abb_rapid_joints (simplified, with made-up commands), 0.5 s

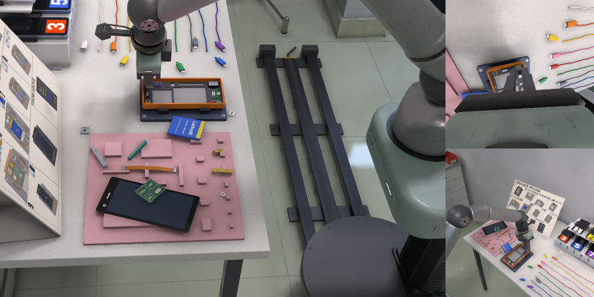R joints 1 40 -9 84 -14 55 2, 627 -137 48, 0 -30 -95, -2 -95 30, 14. Torso joints 414. Camera 645 898 918, -13 -68 -72, -99 10 8
MoveAbsJ [0.7,39.8,-9.1,84.2,-14.4,54.9,1.7], v10, fine, tool0;
g_MoveTo 14.5;
Set_torso [414.5];

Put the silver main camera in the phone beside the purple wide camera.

MoveAbsJ [0.7,40.2,-9.1,84.4,-14.7,54.4,1.4], v20, fine, tool0;
g_MoveTo 13.2;
